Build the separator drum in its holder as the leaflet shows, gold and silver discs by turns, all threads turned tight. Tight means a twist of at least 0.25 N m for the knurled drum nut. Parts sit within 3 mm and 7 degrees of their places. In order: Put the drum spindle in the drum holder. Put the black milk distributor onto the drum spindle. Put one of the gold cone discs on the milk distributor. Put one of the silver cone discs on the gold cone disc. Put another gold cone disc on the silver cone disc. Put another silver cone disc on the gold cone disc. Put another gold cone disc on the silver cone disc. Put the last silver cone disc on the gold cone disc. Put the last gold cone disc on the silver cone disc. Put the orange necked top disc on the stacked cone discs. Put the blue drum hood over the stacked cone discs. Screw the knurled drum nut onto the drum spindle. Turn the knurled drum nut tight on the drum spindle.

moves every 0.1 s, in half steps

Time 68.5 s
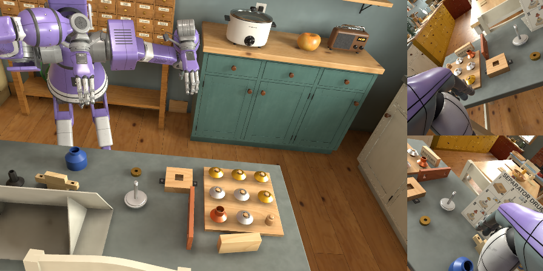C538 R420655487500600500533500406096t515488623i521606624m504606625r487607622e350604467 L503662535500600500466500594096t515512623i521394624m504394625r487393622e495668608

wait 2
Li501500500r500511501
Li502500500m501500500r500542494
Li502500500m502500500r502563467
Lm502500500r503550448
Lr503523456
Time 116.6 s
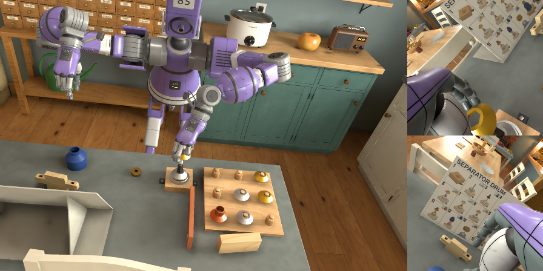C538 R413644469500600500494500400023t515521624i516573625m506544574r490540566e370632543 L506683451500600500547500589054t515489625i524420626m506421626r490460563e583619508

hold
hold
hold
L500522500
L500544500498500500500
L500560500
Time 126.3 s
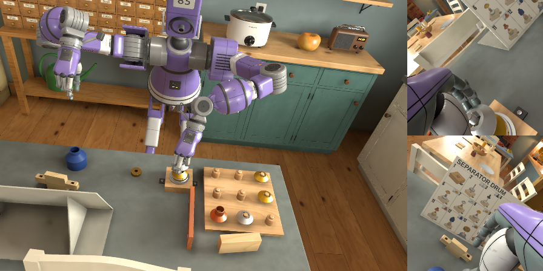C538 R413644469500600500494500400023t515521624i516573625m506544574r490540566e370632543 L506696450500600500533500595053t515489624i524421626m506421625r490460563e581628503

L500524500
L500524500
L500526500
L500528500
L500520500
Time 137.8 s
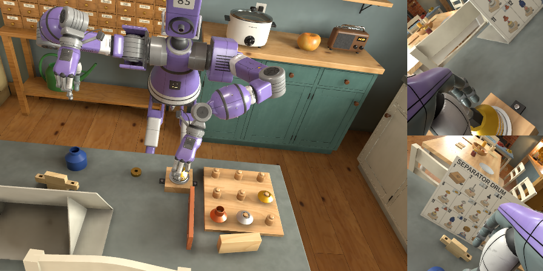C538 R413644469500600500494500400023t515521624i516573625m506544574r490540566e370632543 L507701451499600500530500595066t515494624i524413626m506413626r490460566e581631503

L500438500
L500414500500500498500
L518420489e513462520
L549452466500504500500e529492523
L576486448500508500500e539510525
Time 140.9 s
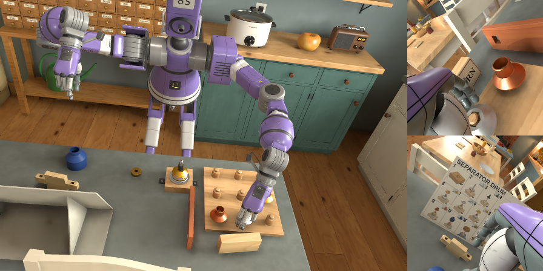C538 R413644469500600500494500400023t515521624i516573625m506544574r490540566e370632543 L565711412500600499547501588066t515494624i524413626m506413626r490460566e585649504

hold
Li500504500m500505500
Lt500496500i500505500m500504500
Lt500498500i500501500m500501500
Lt500497500i500501500m500502500r500500499
Li500501500r500500498
Lr500500497
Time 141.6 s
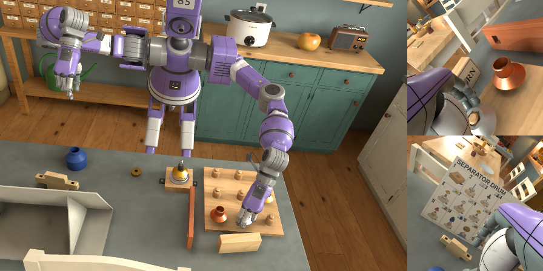C538 R413644469500600500494500400023t515521624i516573625m506544574r490540566e370632543 L565711412500600499547501588054t515488625i524419626m506419626r490460565e585649504

L500492500t500497500
L500474500m500502500
L498454502
L490440508500502500500i500502500
L473438519500506500500m500502499
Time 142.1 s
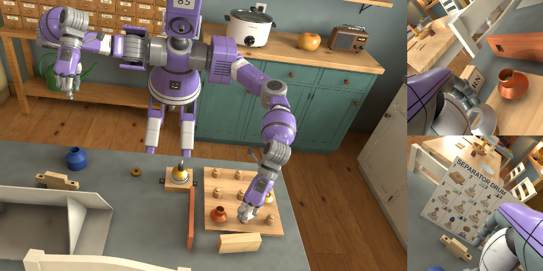C538 R413644469500600500494500400023t515521624i516573625m506544574r490540566e370632543 L564702412500600499548501588053t515488625i524419626m506419626r490460563e587644505

L451438534500512500500e523468519
L430442546500516500500
L422452552502516500500
L422462556502518500500
L418468555502518502500
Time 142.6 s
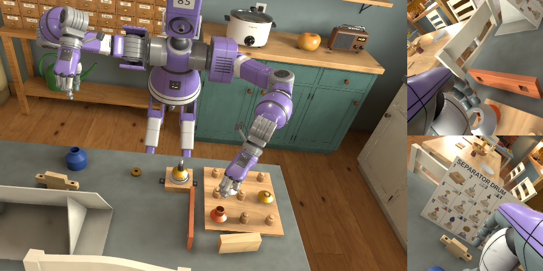C538 R413644469500600500494500400023t515521624i516573625m506544574r490540566e370632543 L546688424501600499560501580053t515488625i524419626m506420625r490460563e592635510

L418472555502518502500
L416476555502518500500
L416480557502520500500
L416484557502520502500e490490494
L414488557500518502500e486494490
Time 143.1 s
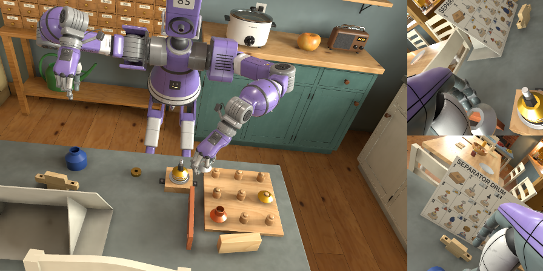C538 R413644469500600500494500400023t515521624i516573625m506544574r490540566e370632543 L523682440500600499573500569053t515488625i524419626m506420625r490460563e591630510

L416496555500518500500
L428502548502516500500
L451510534502512500500
L475512517
L490508506
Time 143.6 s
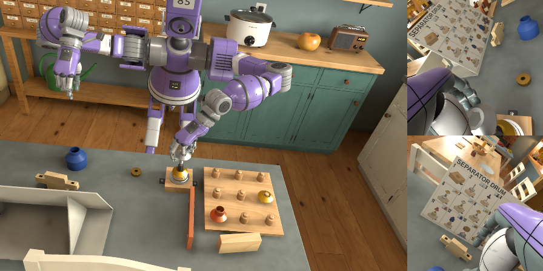C538 R413644469500600500494500400023t515521624i516573625m506544574r490540566e370632542 L507683451500600500580500560053t515488625i524419626m506420625r490460563e587628507

hold
hold
hold
L502518500500500502500
L502538498
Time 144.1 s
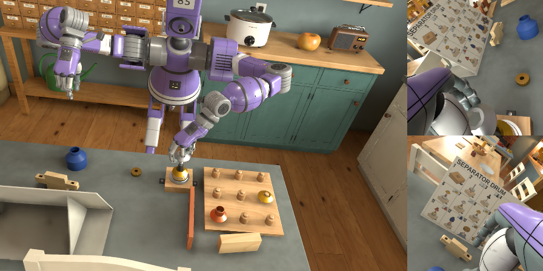C538 R413644469500600500494500400023t515521624i516573625m506544574r490540566e370632543 L507686451500600500580501560053t515488625i524419626m506420625r490460563e587629507

L502552498500498500500
L500556498500498500500
L500548500
L500534502
L500524500
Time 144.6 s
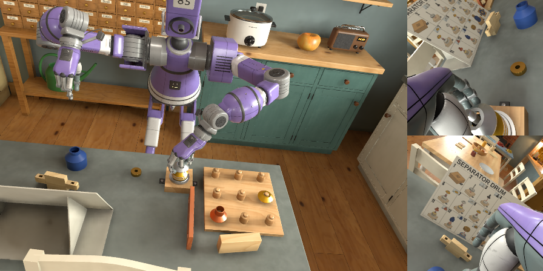C538 R413644469500600500494500400023t515521624i516573625m506544574r490540566e370632543 L507698451500600500580500560053t515488625i524419626m506420625r490460563e586633506

L500520500e500514496
L500520500e502516500
L500520500
L500512500
hold
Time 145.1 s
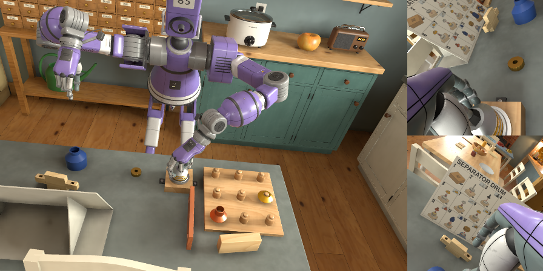C538 R413644469500600500494500400023t515521624i516573625m506544574r490540566e370632543 L507702451499600500580501560053t515488625i524419626m506420625r490460563e586636505

hold
Li499501500m500501500
Lt500499500i500501500
Lt500501500i500499500m500499500
Lt500502500i500498500
Lt500502500i500497500m500498500
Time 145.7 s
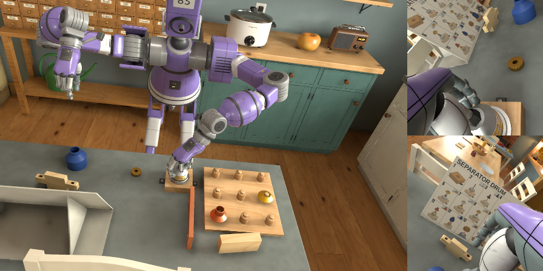C538 R413644469500600500494500400023t515521624i516573625m506544574r490540566e370632543 L507702451499600500580501560055t515489625i524418626m506419625r490460563e586636505

Lt500503500i500497500m500497500
Lt500504500i500495500m500494500r500500501
Lr500500502
Lr500500503
hold
hold
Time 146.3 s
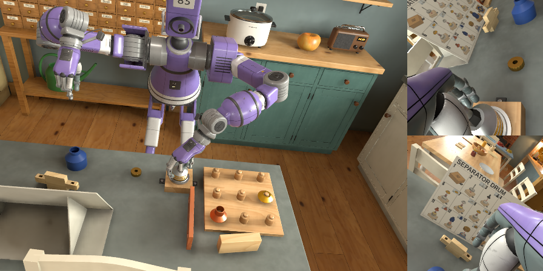C538 R413644469500600500494500400023t515521624i516573625m506544574r490540566e370632543 L507702451499600500580501560065t515493625i524413626m506413625r490460566e586636505

hold
L500496500
L500476500
L500450500
L500422500
L508410498
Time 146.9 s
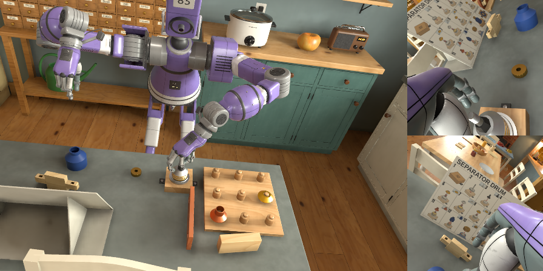C538 R413644469500600500494500400023t515521624i516573625m506544574r490540566e370632543 L507692451499600500580501560065t515493625i524413626m506413625r490460566e587632506

L538424493500496500500
L572452488500490500500e539498533
L595478483500488500500
L603500481502488500500
L601512481500488500500
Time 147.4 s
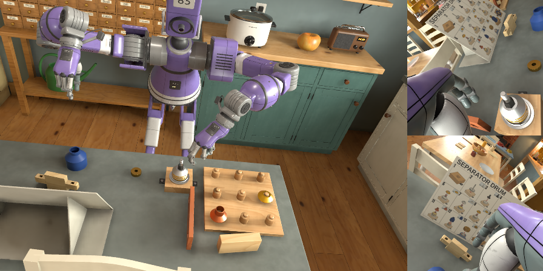C538 R413644469500600500494500400023t515521624i516573625m506544574r490540566e370632543 L526680447499600500575501566065t515493625i524413626m506413625r490460566e596630515

L603518483500486500500
L601522483500486498500
L599526483500488498500
L601528483500488500500e525526529
L601528483500488500500e521528525
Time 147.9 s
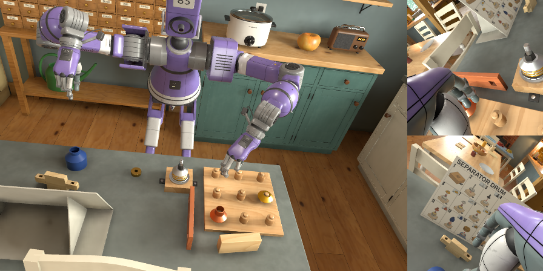C538 R413644469500600500494500400023t515521624i516573625m506544574r490540566e370632543 L554687443499600499566501575065t515493625i524413626m506413625r490460566e605635525

L597528483500488500500
L597530481500488500500
L597530483500488498500
L593532485500488498500
L572524488498490500500
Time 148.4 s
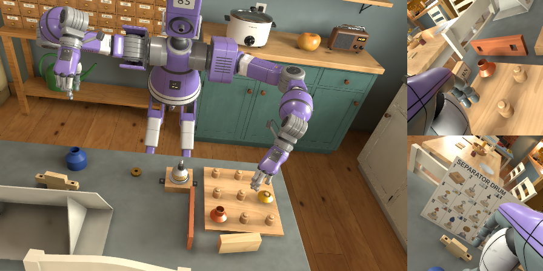C538 R413644469500600500494500400023t515521624i516573625m506544574r490540566e370632543 L580695438499600500557501582065t515493625i524413626m506413625r490460566e608640529

L548516492498494500500
L522508495500496498500e498492496
Le498492500
hold
hold
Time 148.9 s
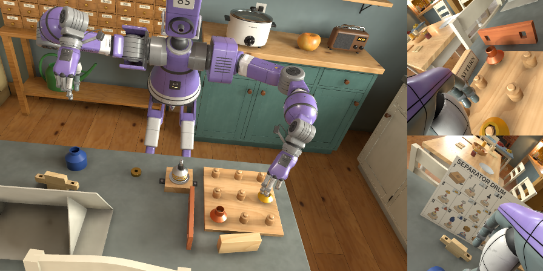C538 R413644469500600500494500400023t515521624i516573625m506544574r490540566e370632543 L586697437500600499554501584065t515493625i524413626m506413625r490460566e608640529

L502518500
L502538500
L502550500e496506492
L502550500
L500542500
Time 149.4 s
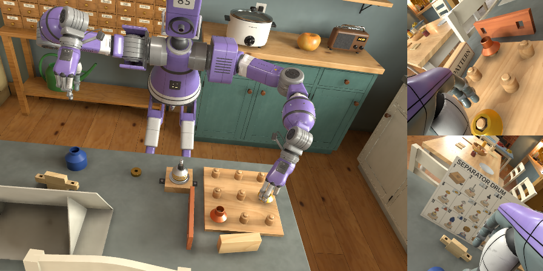C538 R413644469500600500494500400023t515521624i516573625m506544574r490540566e370632543 L587706437500600499555501584065t515493625i524413626m506413625r490460566e607642527

L500534502500502502500
L500516500
L500506500500500500500
hold
hold
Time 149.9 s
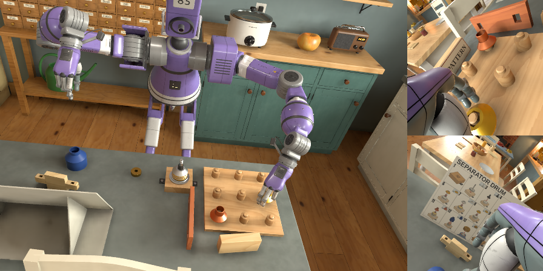C538 R413644469500600500494500400023t515521624i516573625m506544574r490540566e370632543 L587711437499600499555501583065t515493625i524413626m506413625r490460566e607644527

Lt500498500i500502500m500503500
Lt500496500i500504500m500505500
Lm500505500
Lt500496500i500504500m500505500
Lt500496500i500504500
Li500504500
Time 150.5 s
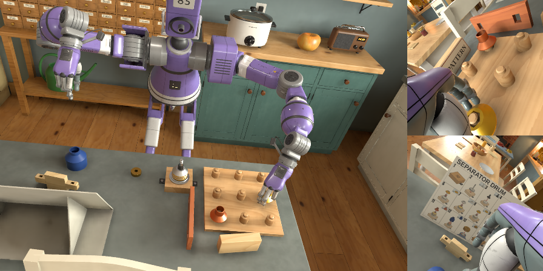C538 R413644469500600500494500400023t515521624i516573625m506544574r490540566e370632543 L587711437499600499555501583056t515489625i524417626m506419625r490460566e607644527

Lt500498500i500501500r500500499
Lr500500498
L500498500t500498500m500502500
L500482500i500501500m500503500r500500498
L498464500t500497500
L486456504
